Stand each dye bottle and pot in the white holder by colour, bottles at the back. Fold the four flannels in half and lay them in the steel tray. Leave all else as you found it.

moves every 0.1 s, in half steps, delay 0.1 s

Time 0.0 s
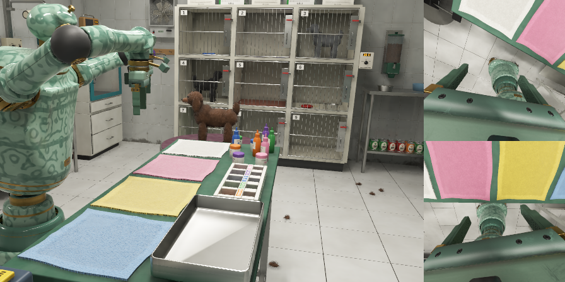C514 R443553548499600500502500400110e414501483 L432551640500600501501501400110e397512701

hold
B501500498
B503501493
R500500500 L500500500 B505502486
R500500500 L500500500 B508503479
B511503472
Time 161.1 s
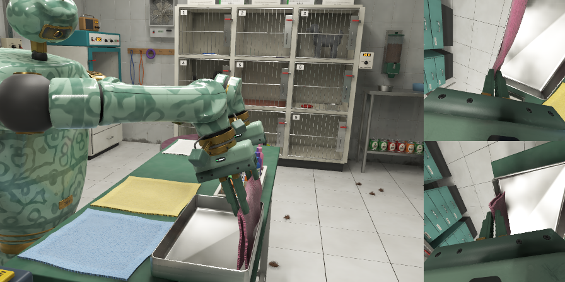C514 R516578413534594492408534520006e432523388 L527579463533594492408534520004e477546529

hold
hold
hold
hold
hold
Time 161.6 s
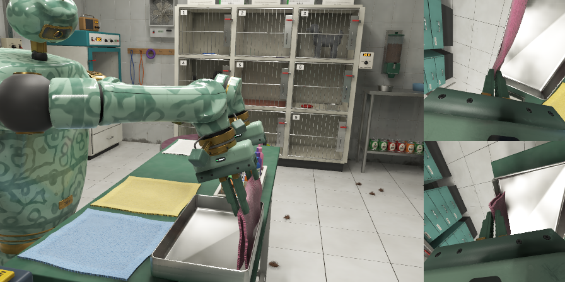C514 R516578413534594492408534520006e432523388 L527579463533594492408534520004e477546529

hold
hold
hold
hold
hold
hold
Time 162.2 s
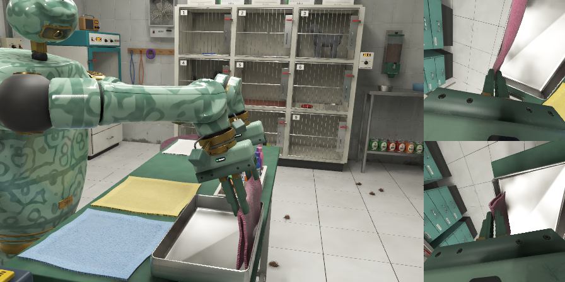C514 R516578413534594492408534520006e432523388 L527579463533594492408534520004e477546529

hold
R498504501 L496504500
R495510503 L494508501
R490514502 L490512502499500498500
R487514501 L488514503
R484516503 L485516505
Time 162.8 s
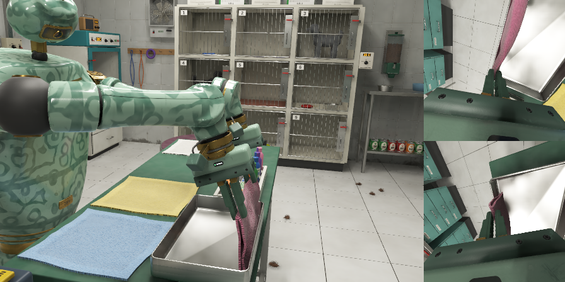C514 R514581413534594492408535519006e431524388 L526581463534594492408535519004e477547530

R482516504 L480516505
R480516505 L480516505
R480514505 L480514505
R480514505 L480516505
R482516504 L480516505
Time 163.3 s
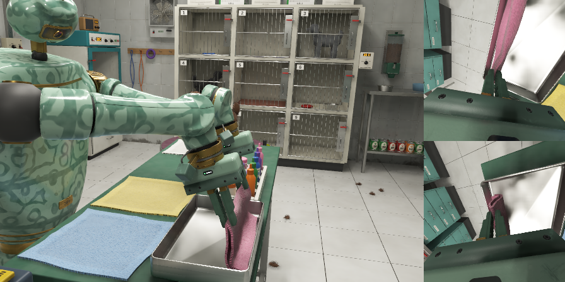C514 R510586414534594492408535520006e429526385 L521585464534594492408535519004e477552533

R482516504501500502500 L482514504
R480516505 L482516504
R480516505 L482516504
R480516505 L480516505
R482516504 L481516507
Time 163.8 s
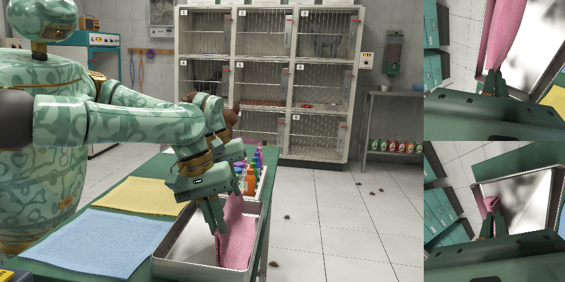C514 R505590416533594493408534520006e427528382 L516590465534594492408535519004e477555536

R482516504 L483516506
R482516504 L482516504
R482516504 L482516504
R482516504 L482518504
R480516505 L482516504
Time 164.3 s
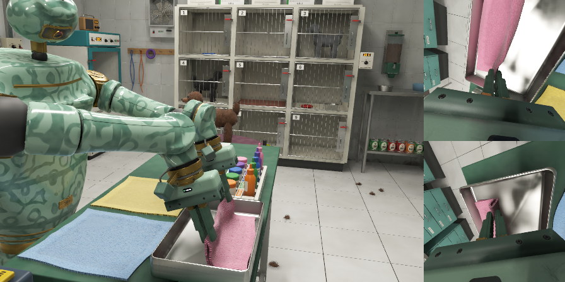C514 R499596417533594493408534520006e424530379 L511596467534594492408535520004e476560539

R482518504 L482516504e495518504
R482518504 L482516504e494518505
R482516504 L482518504
R480516505 L480516505
R480518505 L480516505
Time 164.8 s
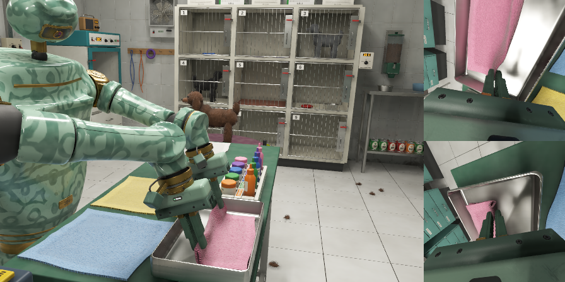C514 R495601418533594493408534520006e423533377 L506601468534594492408535520004e475564541

R482516504 L482516504
R484514503 L485516505
R486512502 L486512504
R490510502 L490510502
R493506503 L492506502
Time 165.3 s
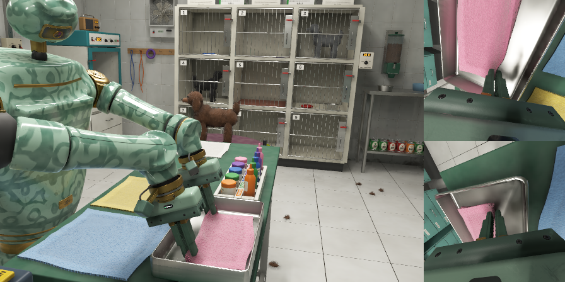C514 R491604418533594493408534520006e421534376 L502604469534594492408535520004e474566543

R495504503
L498500501
hold
hold
R498498501500500500507 L498498501502500499510
R496498502500500500514 L496498502502500499516
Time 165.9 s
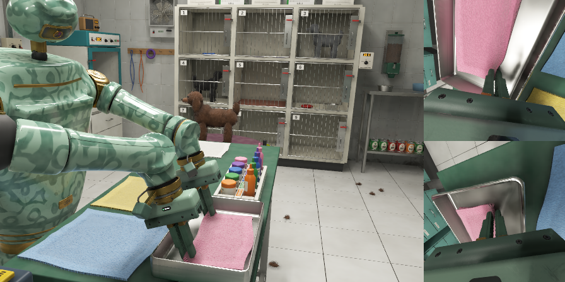C514 R490605419533594493408534520006e421535376 L502605469534594492408535520004e474567543

R496498500 L496498500500500500500
R496498500 L495498503
R495496503 L495498503
R495494503 L495496503
R494492501 L494492501
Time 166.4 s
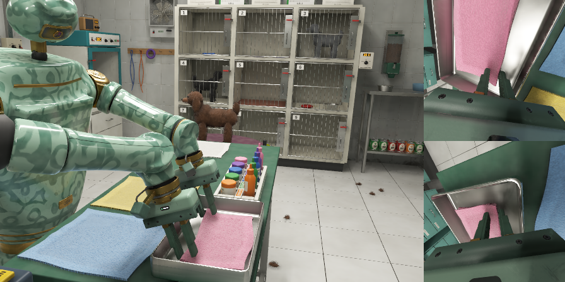C514 R489605419533594493408534520020e421535376 L501605469534594493408535520020e474566543

R492488502 L492488502
R492484502 L490484502
R490480502 L490482502
R488478503 L488478503
R486474502 L486472504
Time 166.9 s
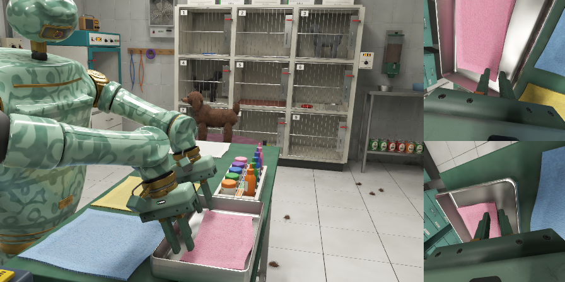C514 R487602419533594493408534520020e419533375 L499602469534594492408535520020e475565544

R484468503 L486468504
R484466503 L484466503
R485466505 L482466504
R486468504 L485468505
R490480502 L491480504
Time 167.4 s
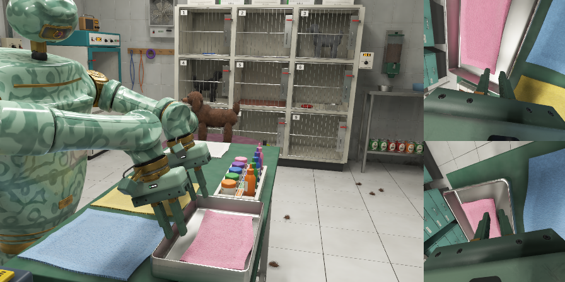C514 R484593420533594493408534520020e417528373 L495593470534594492408535520020e477559544

hold
hold
hold
R487492519499500503503 L488492517502500504503
R474486539501500506508 L476486538502500508508
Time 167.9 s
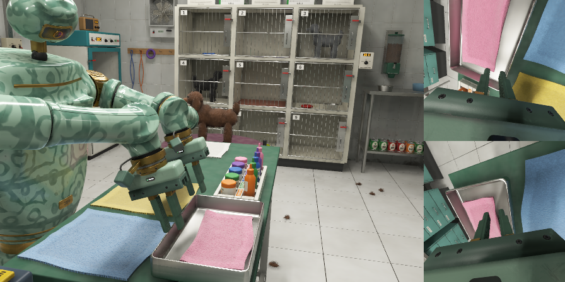C514 R483591420533594493408534520020e416527373 L494591471534594492408535520020e478556544

R465482558502500508500 L467482557502500510500e507482548
R459480568502502510506 L462480569503502512505
R453480579504502514500 L457480578504502514500
R450484587502500514504 L452484586505500515505
R451492589502500514500 L455492592506500517500
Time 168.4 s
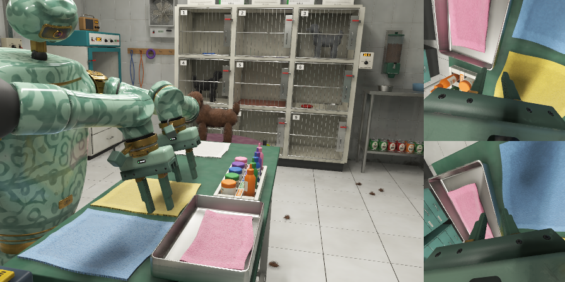C514 R472586439524597495405524521038e425522381 L484586488524597494405525521038e479549563

R452500591504500514504 L457500593505500515504e485492582
R456508594504500514500 L457508593503500516500
R457514593502500514504 L459514592503500516503
R460516594504500514500 L460516594504500514500
R461516591504500514500 L461516591504500514503
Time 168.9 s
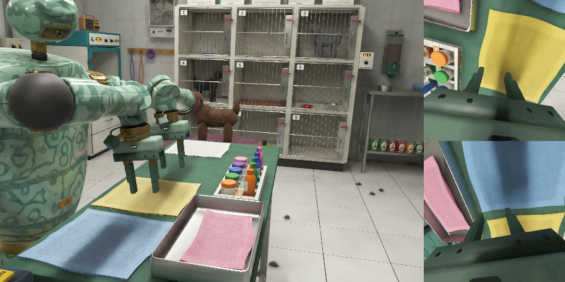C514 R461587461512599496403513521046e436523395 L473587511511599497403512522045e474548582

R463514581504500514500 L463516581504500514500
R467512571503500512504 L470514572503500512500
R474510554503500507500 L475510556504500509500
R481506540503500505500 L481506540503500505500
R490504522 L490502520
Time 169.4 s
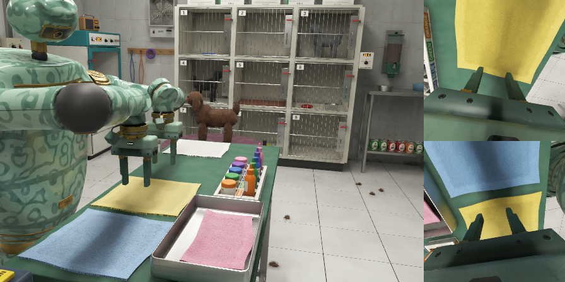C514 R452591482501600499402502522050e445528412 L464591531501600500402501522048e462548602

L497500508
Le499508498
R499498498
hold
R498500501 L500502500
